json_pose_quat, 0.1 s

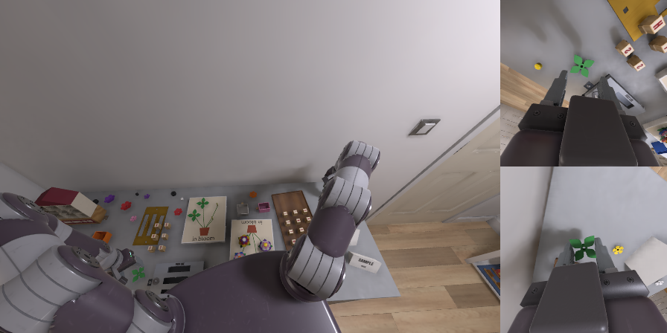R 387 -575 87, 1 0 -100, -93 -37 -1, 41. L 292 379 78, 0 0 -100, 30 -95 0, 59. Base. Head -17 50. Camera 16 -24 876, 62 -19 -76, -30 -96 0
{"right": {"position": [0.387, -0.575, 0.087], "rotation": [0.002, -0.828, 0.561, -0.002], "gripper": 0.041}, "left": {"position": [0.292, 0.379, 0.078], "rotation": [0.001, -0.988, -0.152, 0.000], "gripper": 0.059}, "base": [0.000, 0.000, 0.000], "head": [-0.300, 0.869]}

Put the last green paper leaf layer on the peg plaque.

{"right": {"position": [0.396, -0.528, 0.101], "rotation": [0.006, -0.829, 0.559, 0.004]}, "left": {"position": [0.293, 0.379, 0.060], "rotation": [-0.001, -0.995, -0.096, -0.003]}, "head": [-0.298, 0.869]}
